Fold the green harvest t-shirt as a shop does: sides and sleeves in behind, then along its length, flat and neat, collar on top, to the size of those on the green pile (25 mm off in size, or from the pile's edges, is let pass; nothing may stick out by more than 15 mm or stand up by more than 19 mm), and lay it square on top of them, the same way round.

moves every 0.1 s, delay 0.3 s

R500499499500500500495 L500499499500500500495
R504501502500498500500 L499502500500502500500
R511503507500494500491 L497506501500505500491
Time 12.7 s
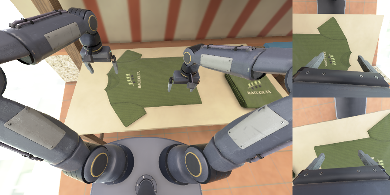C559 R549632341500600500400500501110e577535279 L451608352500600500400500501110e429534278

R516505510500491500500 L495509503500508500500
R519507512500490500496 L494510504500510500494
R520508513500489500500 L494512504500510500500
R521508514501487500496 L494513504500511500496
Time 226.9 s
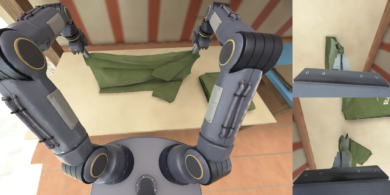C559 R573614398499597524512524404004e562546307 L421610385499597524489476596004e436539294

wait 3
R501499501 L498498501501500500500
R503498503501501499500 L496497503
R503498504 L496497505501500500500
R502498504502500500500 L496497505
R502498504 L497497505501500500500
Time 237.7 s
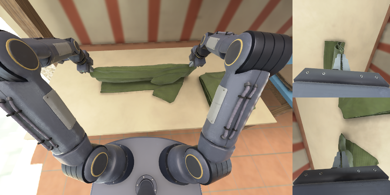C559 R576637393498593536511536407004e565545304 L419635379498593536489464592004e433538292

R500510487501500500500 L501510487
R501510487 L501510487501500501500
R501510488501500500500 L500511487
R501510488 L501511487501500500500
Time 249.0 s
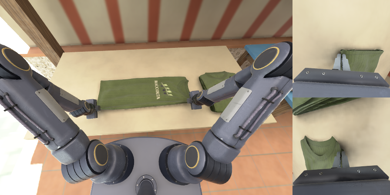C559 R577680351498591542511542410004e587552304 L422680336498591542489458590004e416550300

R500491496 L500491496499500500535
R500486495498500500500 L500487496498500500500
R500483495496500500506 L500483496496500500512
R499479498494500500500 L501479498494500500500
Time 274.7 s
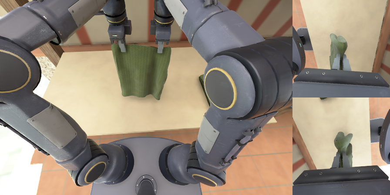C559 R518583361500599516497516401007e539532276 L478583362500599516504484599008e443532282

R500500500501499500500 L500499498
hold
hold
hold
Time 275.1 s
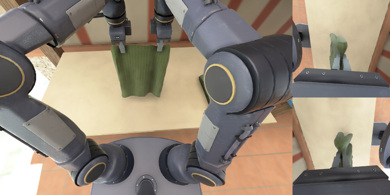C559 R517583363499599517506517402007e539532278 L478583361499598517495482598008e443532280

hold
L500499499501499500500
hold
hold
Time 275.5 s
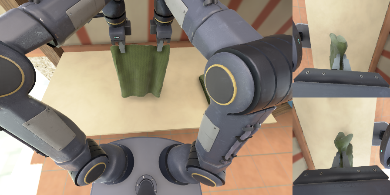C559 R517583363499598517505518402007e539532277 L478583361499598517495483598008e443532280

hold
hold
hold
hold
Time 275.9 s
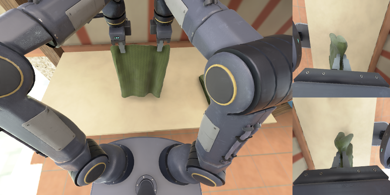C559 R517583363499598517505518402007e539532277 L478583361499598518495482598008e443532280

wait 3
B500499500
B500495500
B501487500
B502478500
R504499499 B502470500
B502462500
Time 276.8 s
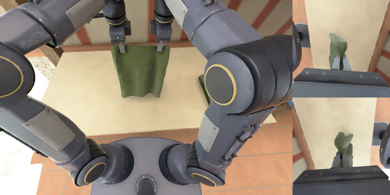C559 R517583363499598517505517402007e541532277 L478583361499598518495482598008e445532280

L502499498 B503456500
R501499499500499500500 B504450499
B504445499
B504439500
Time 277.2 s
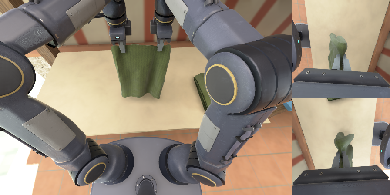C559 R518583363499598517505518402007e542532278 L478583361499598518495482598008e446532280

B504435500
R502499498 B505433499
B505431499
B505430500
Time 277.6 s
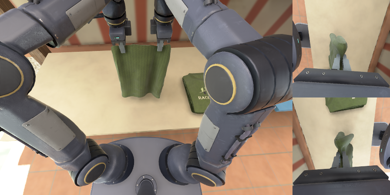C559 R517583363499599517506517402007e543532278 L478583361499598518495482598008e447532280

B504431500
B504432500
B505434499
B505436499
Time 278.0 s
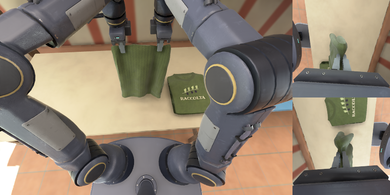C559 R517583363499598517506517402007e543532278 L478583361499598518495482598008e447532280

B504441500
B503447500
B503451500
B503459500
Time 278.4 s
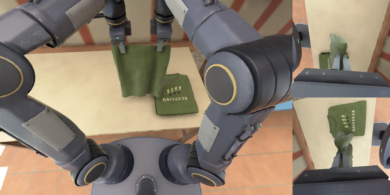C559 R517583363499599517506517402007e541532278 L477583360499598518495482598008e445532280

B503465500
B502473499
B501481499
B501489500
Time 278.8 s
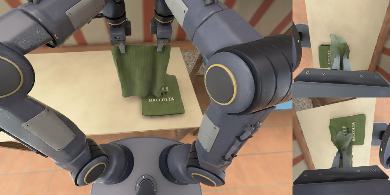C559 R517583363499598517506517402007e538532278 L478583360499598518495482598008e442532280

hold
R498499499
hold
hold
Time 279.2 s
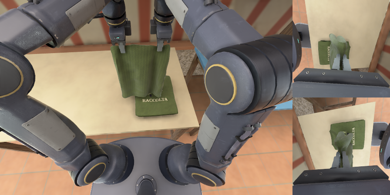C559 R517583363499598517506517402007e538532278 L477583360499598518495482598008e442532280

hold
hold
hold
hold
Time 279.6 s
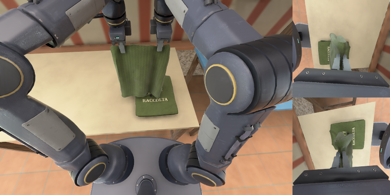C559 R517583363499598517506517402007e539532277 L478583361499598518495482598008e443532280

hold
hold
hold
hold
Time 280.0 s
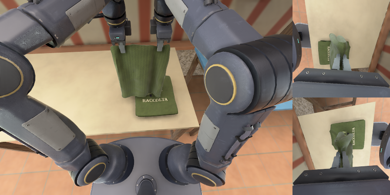C559 R517583363499598517506517402007e539532278 L478583361499598518495482598008e443532280

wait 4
R503499503501500500500 L502499503
R505499507502500500500 L505498507501499500500
R507499510503499499500 L507498510502499500500
R508498510503499499500 L507498511503500500500
R508498512503500499500 L507498512503500500500
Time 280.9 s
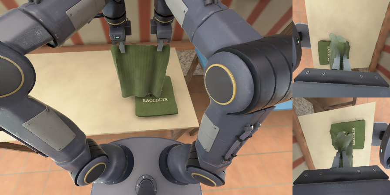C559 R518583364499598518506518402007e539532278 L478583361499598518495482598008e443532281

R508498514503500499500 L507498514504500500500
R508499515504500499500 L508499515504500500500
R508498515504500499500 L508499516504500499500
R509498516504500499500 L508499516504500499500
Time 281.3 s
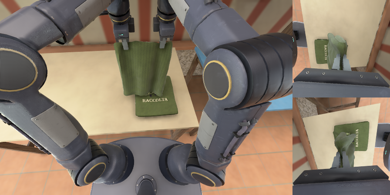C559 R521583370500598522506522403007e539533281 L481583367499598522494478597008e447533285

R509499518504500499500 L508498517504499500500
R509499518504500499500 L508498518504499500500
R508499519504500499500 L507499519504500500500
R507499519504500499500 L506499519504500500500
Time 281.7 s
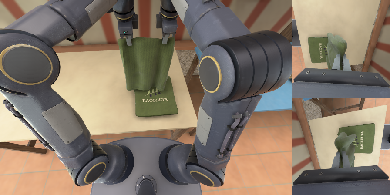C559 R525582377501596527506527404007e539535285 L485583375500596527494473596008e451535290

R506499520505500499500 L506499519504500500500
R506499520505500499500 L505499519504500500500
R506499519504501499500 L505499520504500500500
R505500519504501499500e494510515 L505499520504500500500
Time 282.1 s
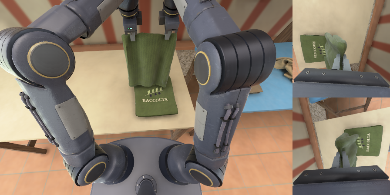C559 R528582386503595532506532406007e538537291 L488582384499595532494468594007e455537295

R505500520504500499500e494510516 L505500520504500500500
R505499519504500499500 L504500519504500499500
R505499519504500499500 L504500519504500499500
R504500518504500499500 L503500518504500500500
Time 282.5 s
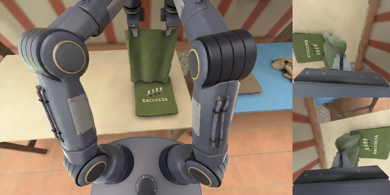C559 R530583395505593538506537407007e536541297 L490582393499593537494463593007e459541301

R504501518503500499500 L503500517503500500500
R503500517503500499500 L502500516503500500500
R502500516503500500500 L502500516503500500500
R502500514503500500500 L501500514503500500500
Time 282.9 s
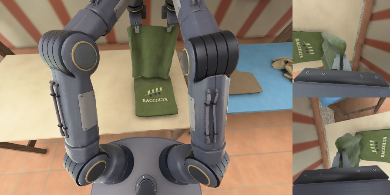C559 R532583404506591542506542409007e536545303 L492583402500591542494458591007e462546307

R502501513503500499500 L501500512503500500500
R501500511503500499500 L501500511
R501500509 L500500509502500500500
R501499505
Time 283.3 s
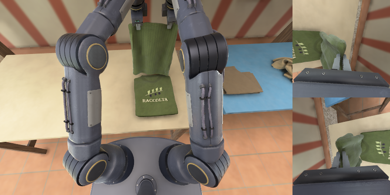C559 R533584411506589545506545411007e536550309 L493584409500589545494455589007e465550311

R500499501501500500500 L499498500
hold
R500499498
hold
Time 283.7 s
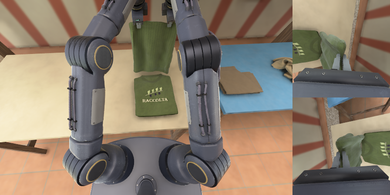C559 R533584415507588547506546412007e536552311 L493584412500588547494453588007e466552313

hold
L500499499
hold
hold
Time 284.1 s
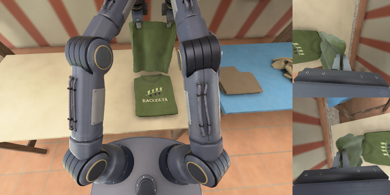C559 R533584415507588547506547412007e536552311 L493584412500588547494453588007e466552314

hold
hold
hold
hold
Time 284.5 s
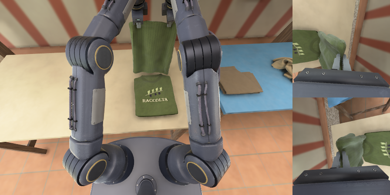C559 R533584415507588547506547412007e536552311 L493584412500588547494453588007e466553314

hold
hold
hold
hold
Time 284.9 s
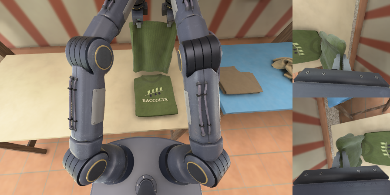C559 R533584415507588547506547412007e536552311 L493584412500588547494453588007e466553314

hold
hold
hold
R500499501501500500500 L499500502501499500500
